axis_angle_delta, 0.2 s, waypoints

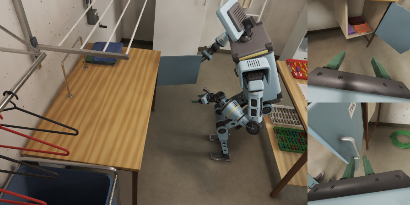R 318 -562 637, 67 42 -61, 54 -84 0, 24. L 371 129 740, 66 -46 -60, -58 -82 0, 80. Base. Camera 610 1558 1994, 5 -73 -69, -99 -12 6

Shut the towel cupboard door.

right position: 2.1 1.6 -0.6; rotation: -0.06 0.99 0.11 0.1; gripper: 2.3
left position: 0.0 0.0 0.0
base: 0.0 0.0 0.0
